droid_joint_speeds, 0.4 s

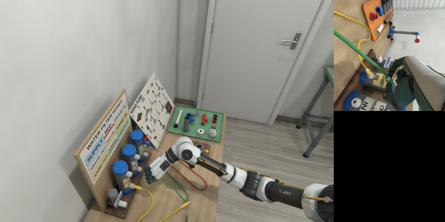R joints 27 30 90 65 -67 -101, 622 -327 156, 76 -9 -64, 11 99 0, 2, tips 17 34 105, 22 58 108, 7 45 63, -10 43 56, -22 42 51. Torso joints 341. Base. Camera 391 144 1001, 20 -72 -67, -96 -27 -1

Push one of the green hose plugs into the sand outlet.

[0.24, -0.19, -0.26, -0.04, -0.17, -0.24, 1.00, -0.001, -0.019, 0.012, -0.004, 0.016, 0.015, 0.000, 0.000, 0.000, 0.000, 0.000, 0.000, 0.000, 0.000, 0.000, 0.000, 0.000, 0.000, 0.000]
